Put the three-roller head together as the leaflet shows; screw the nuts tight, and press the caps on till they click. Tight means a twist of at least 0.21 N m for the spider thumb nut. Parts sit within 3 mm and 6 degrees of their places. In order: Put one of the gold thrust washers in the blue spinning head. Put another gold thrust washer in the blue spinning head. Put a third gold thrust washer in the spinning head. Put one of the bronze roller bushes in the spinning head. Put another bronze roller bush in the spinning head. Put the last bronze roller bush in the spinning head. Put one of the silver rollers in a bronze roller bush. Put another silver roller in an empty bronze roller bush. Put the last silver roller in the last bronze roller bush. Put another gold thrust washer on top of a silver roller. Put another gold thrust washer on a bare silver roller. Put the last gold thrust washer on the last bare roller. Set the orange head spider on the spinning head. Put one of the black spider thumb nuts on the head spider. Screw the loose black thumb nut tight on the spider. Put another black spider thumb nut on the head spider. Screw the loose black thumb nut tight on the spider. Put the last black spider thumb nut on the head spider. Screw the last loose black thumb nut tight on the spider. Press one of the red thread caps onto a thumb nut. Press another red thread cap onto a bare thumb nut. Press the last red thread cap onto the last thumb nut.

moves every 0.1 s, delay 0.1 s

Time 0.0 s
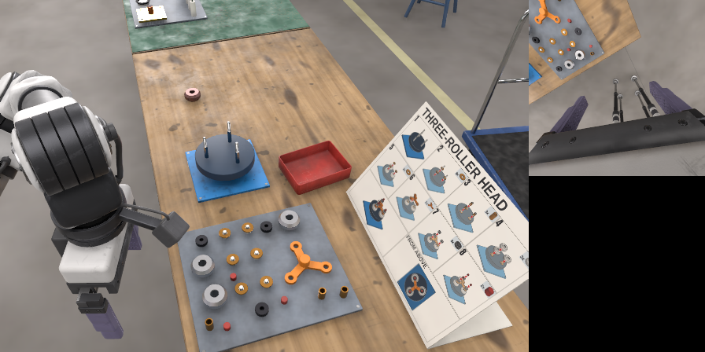C546 R458623320499600500501500400110e409603385

hold
B500502500
B500508500
B500516500
B500525500
B500531500
B500537500
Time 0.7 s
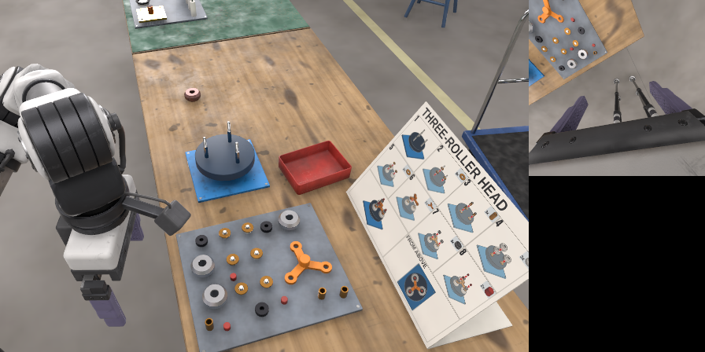C546 R458623325499600500501500400110e409603390

B500540500
B500542500
B500542500
B500540500
B500536500
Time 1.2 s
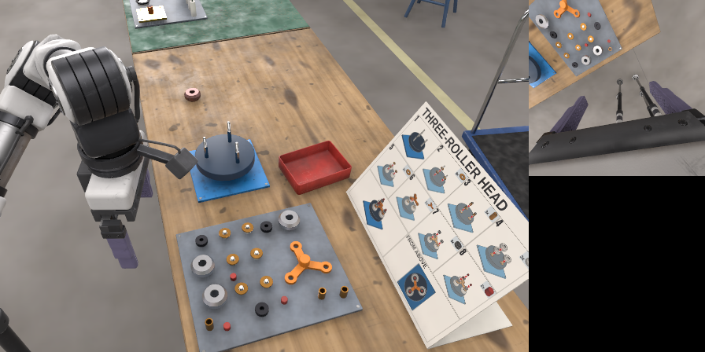C546 R457623345499600500501500400110e409603410

B500530500
B500523500
B500515500
hold
hold
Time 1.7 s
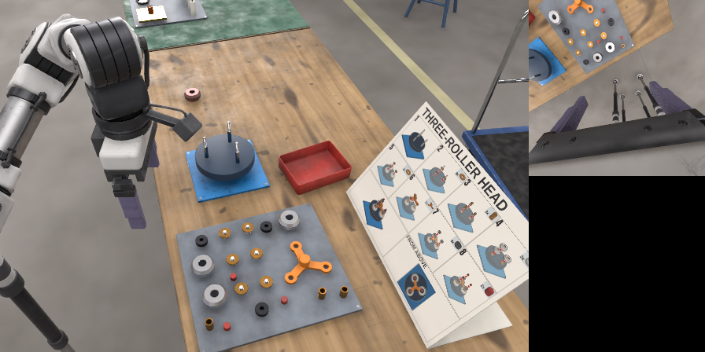C546 R457623359499600500501500400110e408603424

hold
hold
hold
R504507506500500500460e492498501
R509515512500500500460e486498503
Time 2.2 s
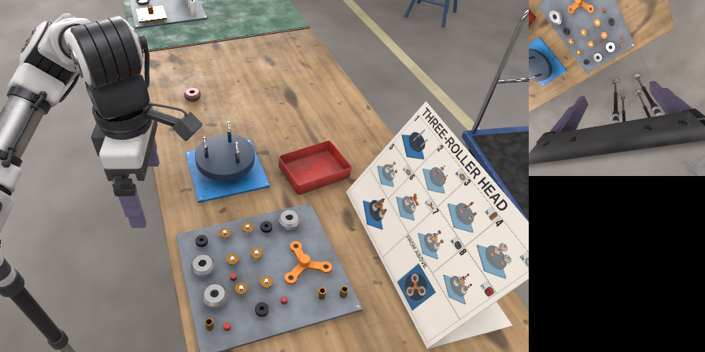C546 R457623359499600500501500400110e408603424

R515526521500499500460e485505507
R520533527e483505507
R523540532500499500460e486511508
R524542534500499500460e492519509
R525542534500499500467
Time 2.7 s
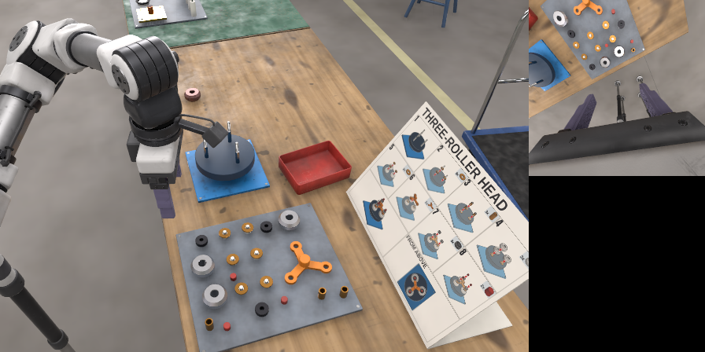C546 R465636369499600500502500400070e401605427

R525543534501499499500
R524543533501498499500
R523545532
R523546531500498500500
R522548529500498500500
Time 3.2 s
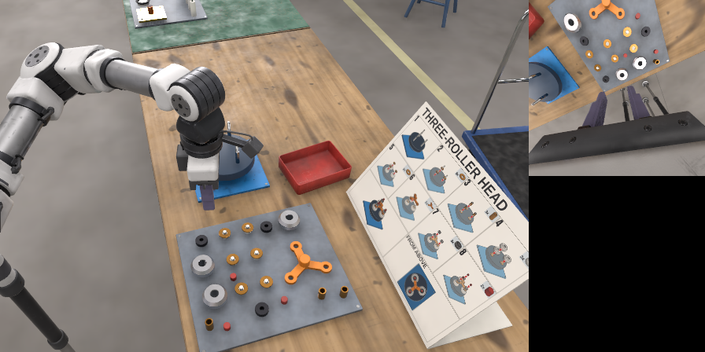C546 R477658386499600499505500400037e402619431

R520549527501497500500
R519550526501498499500
R518552524
R516552522500499499500
R513548517
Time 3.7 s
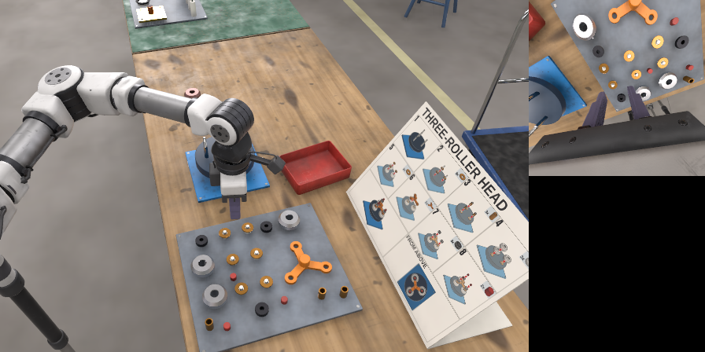C546 R487682399499600500508500400037e404632433

R510542513
R507531509501499500500
R504520506
R503510502
hold
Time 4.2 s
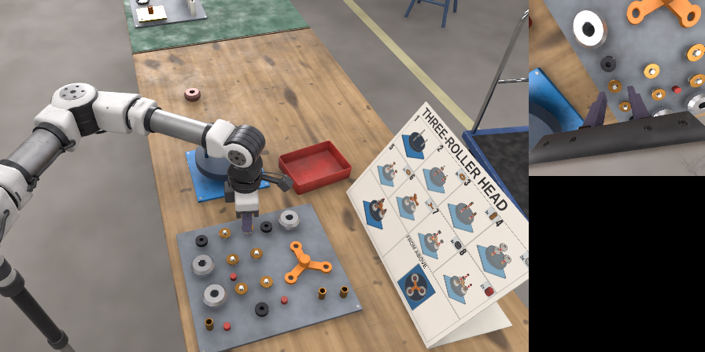C546 R491701406499600500509500400037e406641433

R500500500
hold
hold
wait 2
R501506502
R501513503499500499500
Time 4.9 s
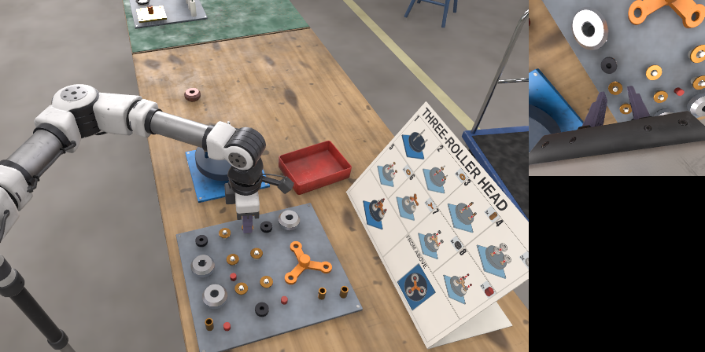C546 R492702406499600500509500400037e406641433

R501516502
R500513501
R500507500
hold
hold
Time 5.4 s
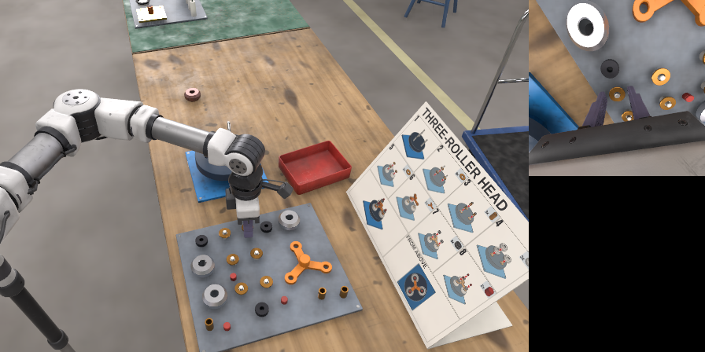C546 R492708407500600499509499400037e405644433

R500500500500500500482
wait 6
R500500500500500500492
hold
hold
R500494500
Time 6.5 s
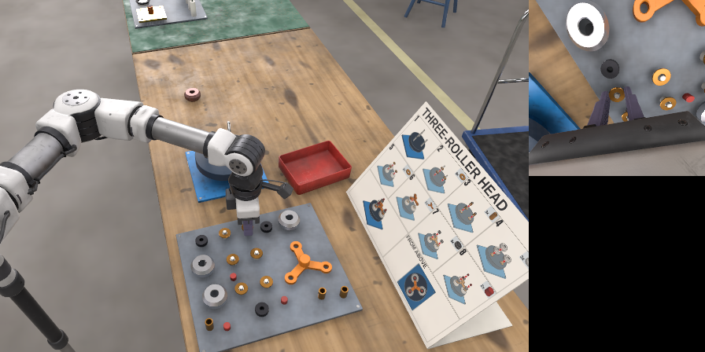C546 R492708407500600499509499400026e405644433

R500486500
R500474501
R499465504
R497458512500497500500
R495455522500494500500
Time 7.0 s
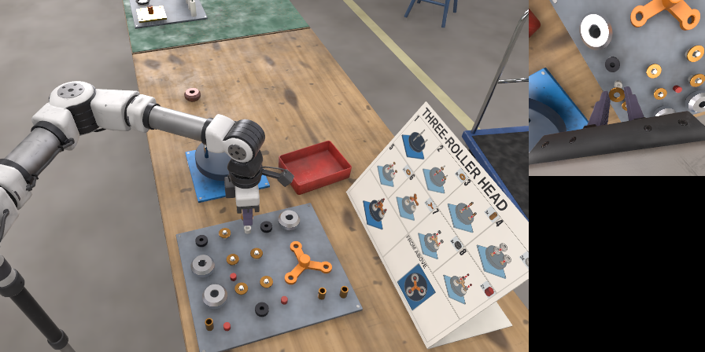C546 R492697408500600499509499400026e405640433

R493457532500490500500
R492461538500487500500
R491466541500484500500
R491468543500483500500
R490473546500482501500
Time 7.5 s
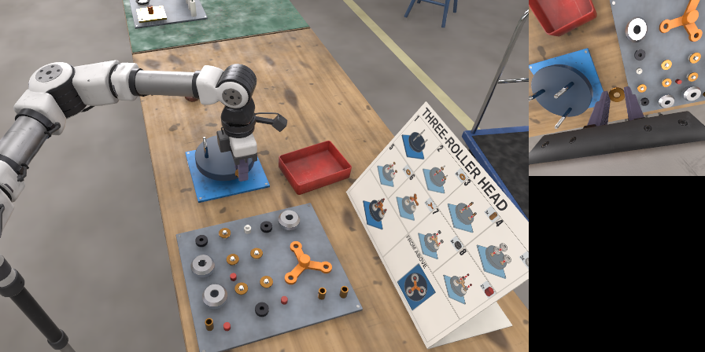C546 R488677425500600499530499405026e399629434

R489478550500482500500
R489486551500482500500
R489491553501482500500
R489496553501481500500
R488498552501482500500
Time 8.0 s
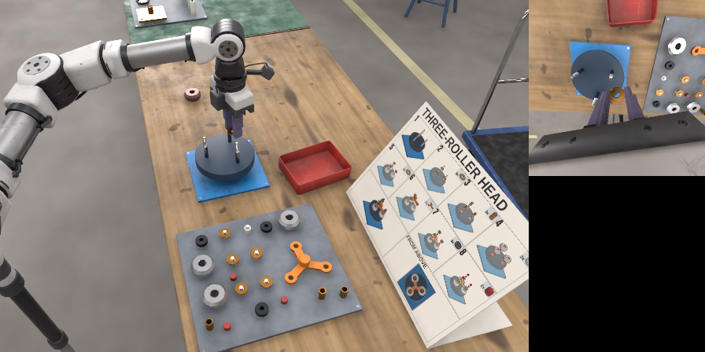C546 R483668450500600499558499418026e396624433

R489500546500484500500
R491500539500487500500
R495501528501491500500
R497500518501494500500
R499500509
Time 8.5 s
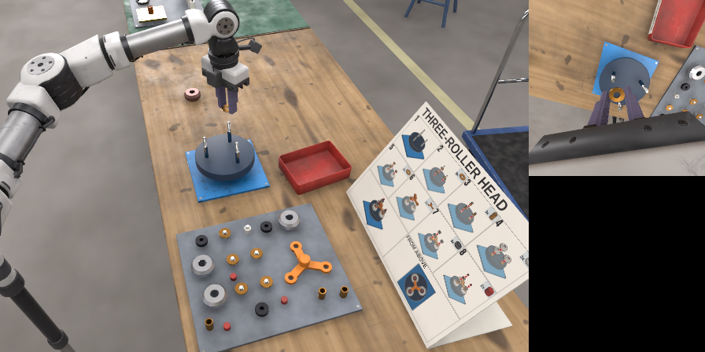C546 R479668470501600499575499434026e397624433

hold
R500500500
hold
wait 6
R501500499
hold
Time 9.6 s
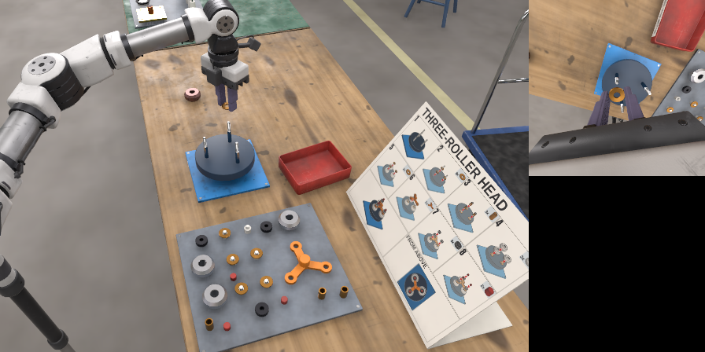C546 R479668471501600500576499435026e398624433

hold
hold
R500508500
R500517501
R499525501
R500527501
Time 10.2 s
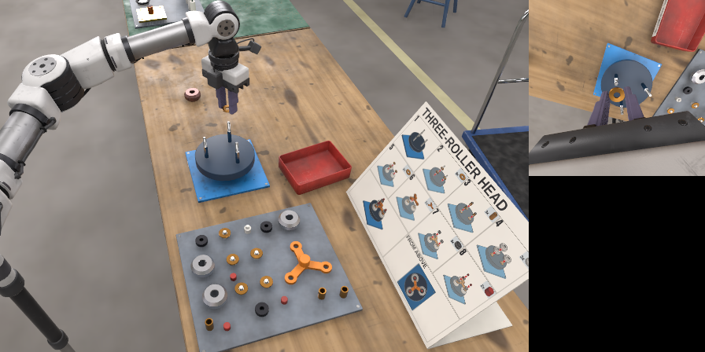C546 R479671471500600499576499435026e398626433

R500523500
R500518499
R500517500
R500519500
R500520501
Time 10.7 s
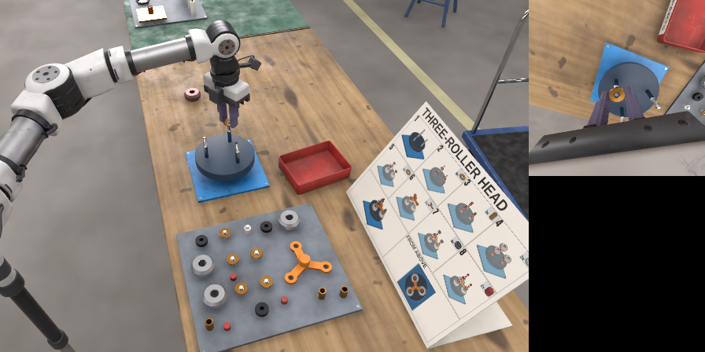C546 R479682471501600500576499435026e397631434

R500519500
R499521500
R500523500
R500522500
R500517500
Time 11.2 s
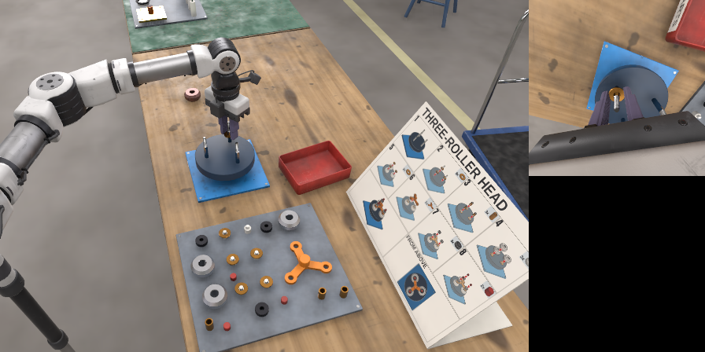C546 R479692471501600499576499435025e396636435

R500510500
hold
hold
R500501500500500500515
R500501500500500500512
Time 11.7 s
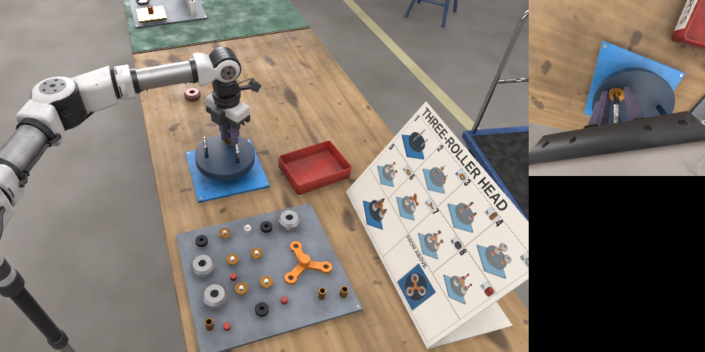C546 R479697471500600499576499435025e396638435

hold
hold
hold
hold
R500496500
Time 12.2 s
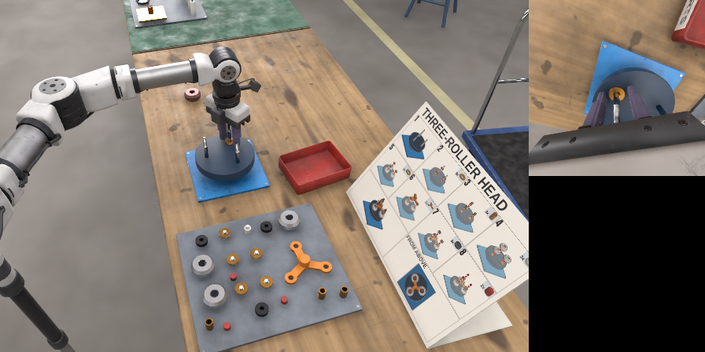C546 R479697471500600500576499435037e396638435

R500487500
R500472500
R500458500
R500452492
R501454477
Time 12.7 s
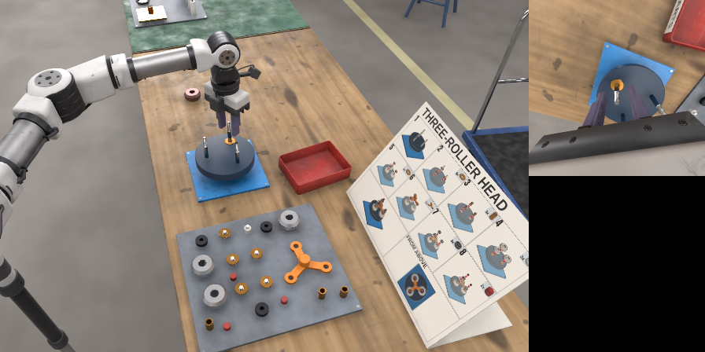C546 R479685471501600500576499435037e396633434

R500465462500501500500
R500480450
R500496444500501500500e488500502
R501505442499502500500
R501512443499502500500
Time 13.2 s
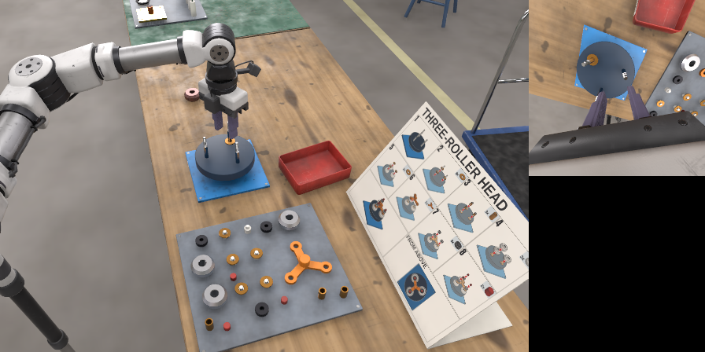C546 R479673449501600500575500434037e391626434

R500518444
R500525446500501501500
R501531449499502501500
R501535452499502500500
R501538455
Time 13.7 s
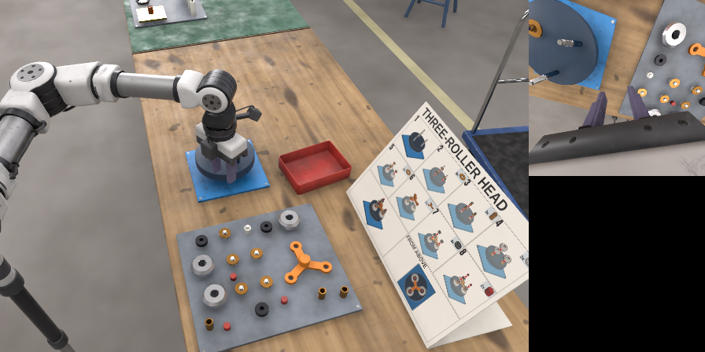C546 R479684422500600500573500432037e389630435

R500536459500501500500
R500533464
R500525471
R500518480
R500510489
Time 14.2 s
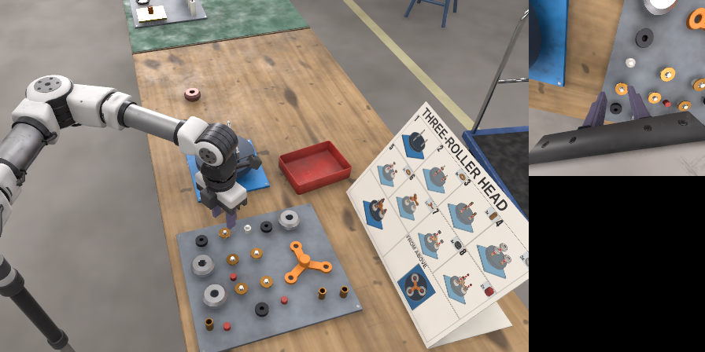C546 R478700404500600500572500431037e393638435

hold
hold
R500500500
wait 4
R500507500
R501514500
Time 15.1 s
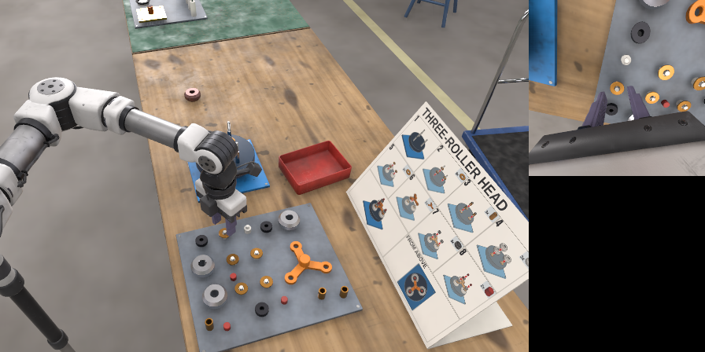C546 R478702403500600500572500431037e394639435

R501517500
R501513500
R500508500
hold
R500500500
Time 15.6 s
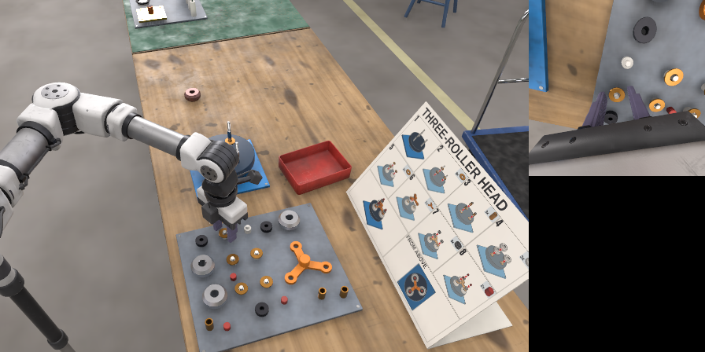C546 R479708402500600500573500431037e395642435

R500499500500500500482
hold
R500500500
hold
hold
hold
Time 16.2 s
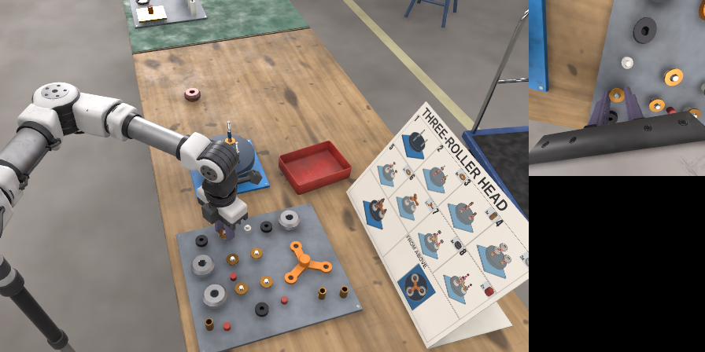C546 R479708402500600500573500431025e395642435

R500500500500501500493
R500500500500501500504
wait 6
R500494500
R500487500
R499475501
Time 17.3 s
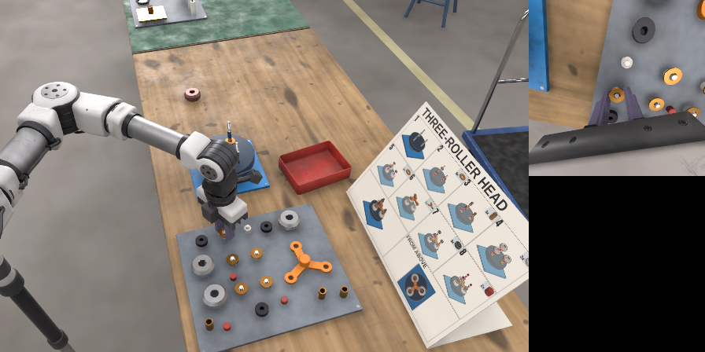C546 R479706402500600500572500430025e395642435

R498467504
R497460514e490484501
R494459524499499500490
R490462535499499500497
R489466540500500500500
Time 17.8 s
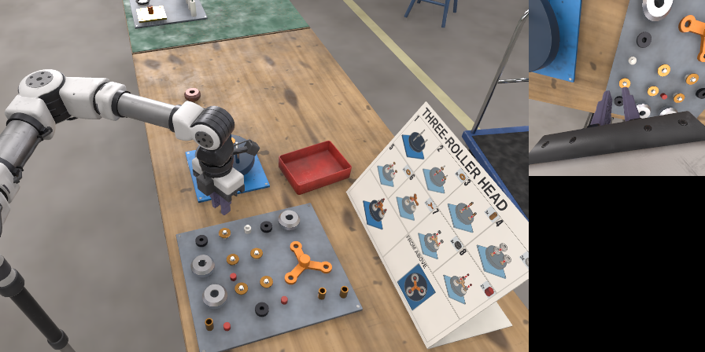C546 R477689409500600499572499431019e391634435

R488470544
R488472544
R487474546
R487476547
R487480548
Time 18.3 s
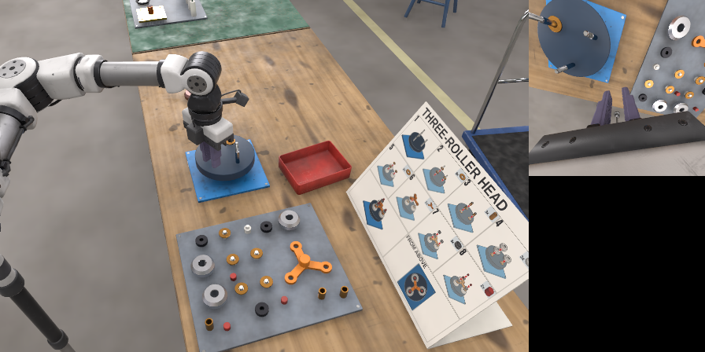C546 R471674431500600499572499431019e382628435

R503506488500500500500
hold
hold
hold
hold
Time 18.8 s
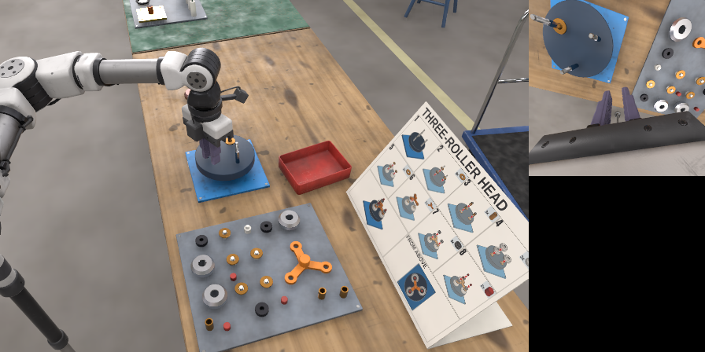C546 R471675431500600499572499431019e382627435

R502502493500500500518
R505505484
R508510473
R509515465
R511521460
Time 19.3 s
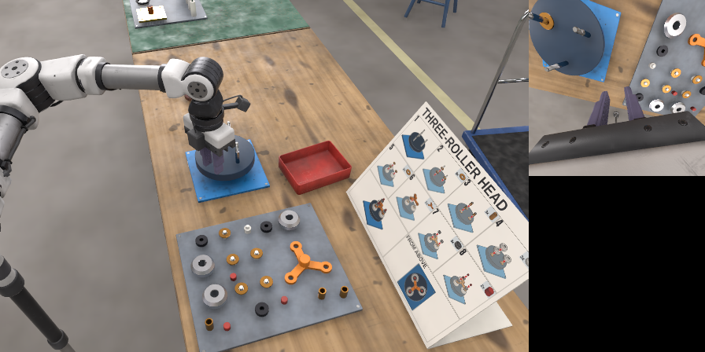C546 R473677423500600499572499431034e383628435

R511527460
R510534464
R508538470
R506536478
R504532485
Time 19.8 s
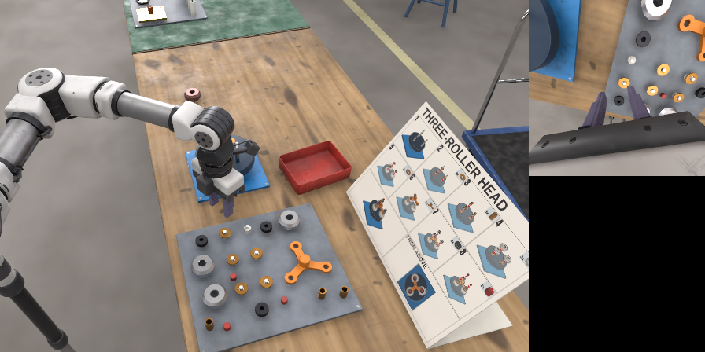C546 R478693406500600499572500431037e391633435

R502524491
R501516495500500500500
R500507498
R500502500
hold
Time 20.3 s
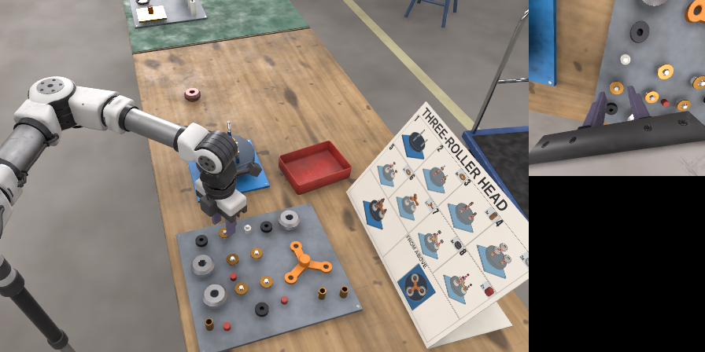C546 R478702402500600499572500431037e394638435

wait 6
R500500501
hold
hold
hold
R500508500
R500515500
R500517500
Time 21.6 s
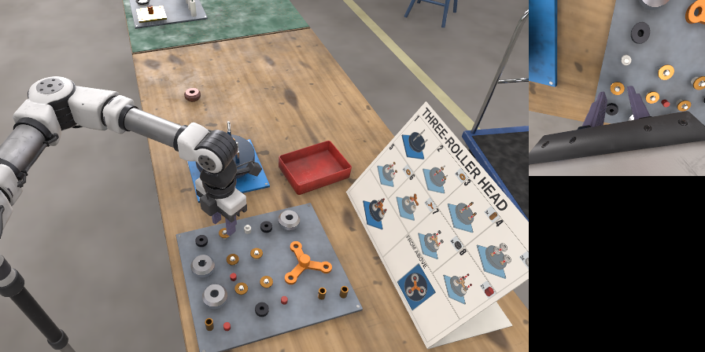C546 R478702403500600499572500431037e394639435

R500513500
R500508500
hold
hold
R500500500500500500482
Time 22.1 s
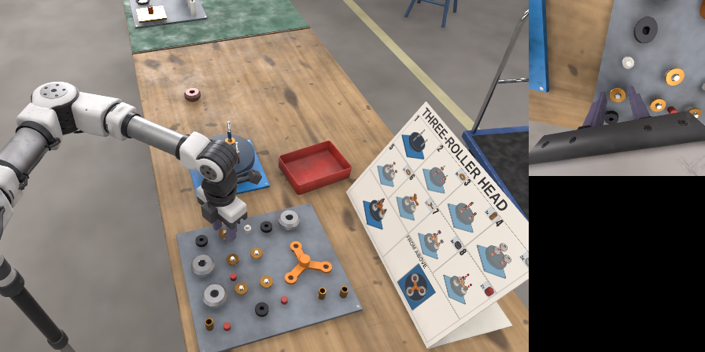C546 R478708403500600499572500431037e394641435

hold
hold
hold
hold
hold
hold
R500500500500500500493
R500500500500500500504
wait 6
R500494500
R500486500
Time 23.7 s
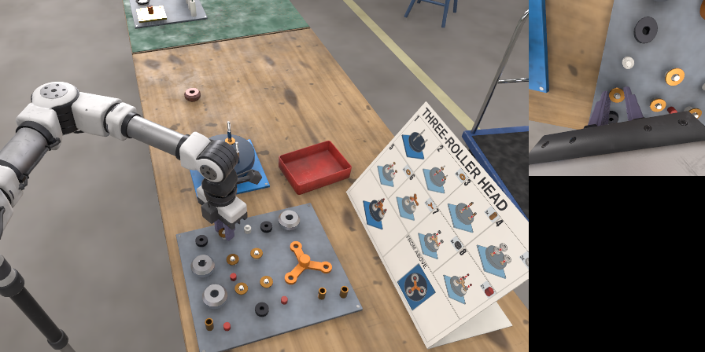C546 R478708403500600499572500431025e394641435

R500475501
R499467504
R496460514e493484500
R493458524
R490462535
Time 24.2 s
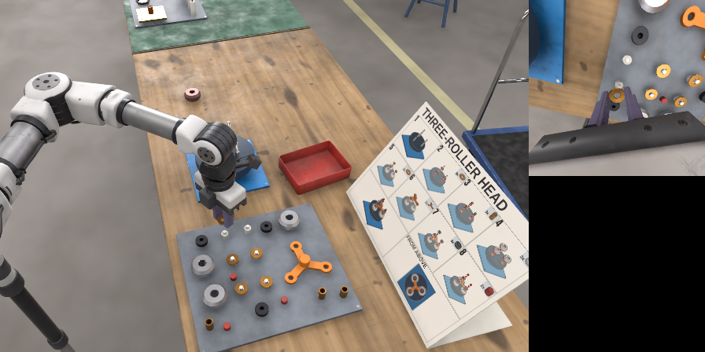C546 R478695405500600499572500431025e393635435

R489467540
R488470544
R488471544
R488473546
R487477546
